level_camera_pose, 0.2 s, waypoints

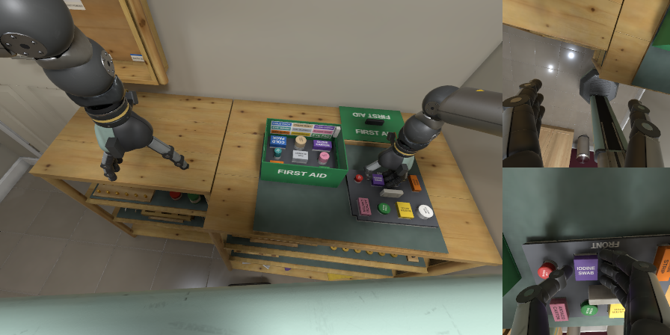R 432 649 386, 0 100 -3, 100 -1 -8, 41, tips 0 -30 144, 23 29 146, 0 29 147, -23 28 147. L -226 405 273, 0 100 0, 100 0 5, 126, tips 0 76 145, 23 -74 147, 0 -74 147, -23 -74 147. Base. Camera 1547, 0 83 55, 100 0 0
R608662347500600497600499492041t500500500i500500500m500500500r500500500 L443601318500600500600500505126t500500500i500500500m500500500r500500500 B500500500

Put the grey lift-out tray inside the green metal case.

R608658347500600497600499492044t500498500i500501500m500501500r500501500
